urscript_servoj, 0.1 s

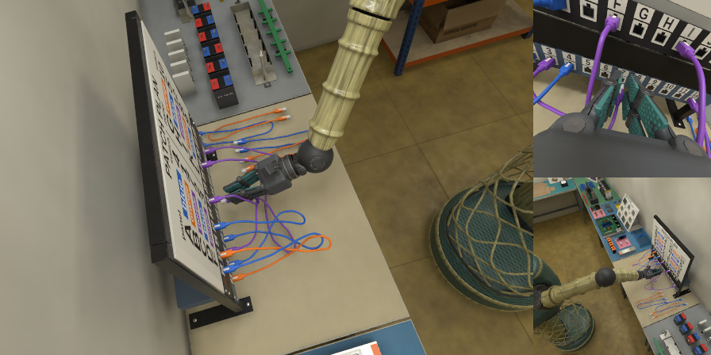R joints 123 28 15 97 5 46 149, 977 -381 948, 93 -17 -32, -18 -98 0, 12. Torso joints 620. Base. Camera 981 39 1757, -11 -46 -88, -89 43 -12
servoj([2.1516, 0.4901, 0.2533, 1.6968, 0.0947, 0.7954, 2.5937])
rq_move(227)
set_torso([0.620])
set_base([0.000, 0.000, 0.0000])

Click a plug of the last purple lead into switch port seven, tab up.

servoj([2.1502, 0.4884, 0.2546, 1.6970, 0.0962, 0.7969, 2.5933])
rq_move(255)
set_base([0.000, 0.000, 0.0001])
